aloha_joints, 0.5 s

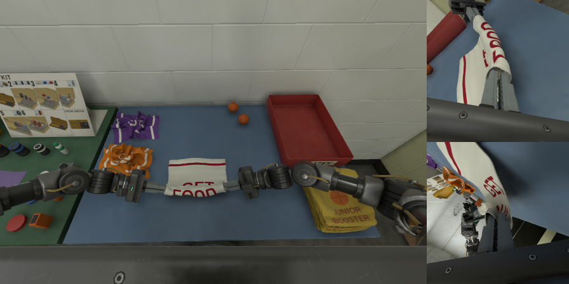R joints 36 41 -78 104 -26 9 163, 373 -43 863, -2 91 -41, -62 -33 -71, 3. L joints 36 59 -81 103 -22 26 159, 366 193 863, 3 -91 -41, -64 30 -71, 4. Torso joints 823. Base. Head 0 54. Camera 123 0 1509, 58 0 -81, 0 -100 0
[0.625, 1.036, -1.413, 1.794, -0.380, 0.448, 2.771, 0.04, 0.630, 0.717, -1.360, 1.808, -0.462, 0.159, 2.837, 0.02, 0.823, 0.000, 0.000, 0.000, -0.001, 0.949]

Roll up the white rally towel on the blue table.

[0.612, 1.032, -1.386, 1.790, -0.402, 0.448, 2.992, 0.04, 0.524, 0.688, -1.173, 1.793, -0.606, 0.146, 3.008, 0.03, 0.824, 0.000, 0.000, 0.000, -0.002, 0.949]
